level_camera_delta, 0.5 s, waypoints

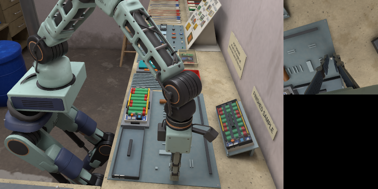R 89 583 460, 1 100 0, -9 0 -100, 18. Camera 1421, 0 57 82, 100 1 0

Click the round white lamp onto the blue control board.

R500503500501500500500
